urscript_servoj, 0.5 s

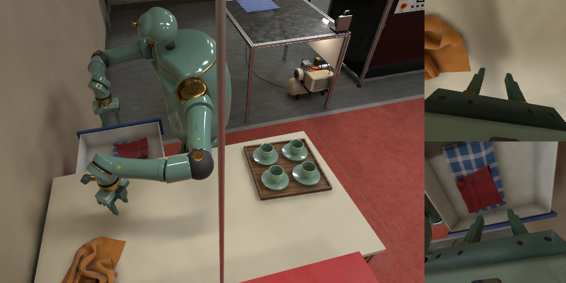R joints 87 28 -80 118 121 -121 50, 417 -78 873, 0 0 -100, 98 -18 0, 52. L joints 89 74 -77 103 124 -112 17, 472 422 894, -2 -1 -100, -73 -68 2, 45. Torso joints 239. Base. Camera 399 1112 1774, -28 -67 -69, -92 40 -2
servoj([1.5227, 0.4923, -1.4049, 2.0556, 2.1080, -2.1130, 0.8707]) # right
rq_move(135) # right
servoj([1.5603, 1.2977, -1.3455, 1.7964, 2.1659, -1.9528, 0.3047]) # left
rq_move(151) # left
set_torso([0.239])
set_base([0.000, 0.000, 0.0000])

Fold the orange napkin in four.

servoj([1.5526, 0.5928, -1.3325, 2.0105, 2.1896, -2.1661, 0.7539]) # right
rq_move(144) # right
servoj([1.5519, 1.2506, -1.3187, 1.4684, 2.1307, -1.9410, 0.1945]) # left
set_base([0.000, 0.000, -0.0003])
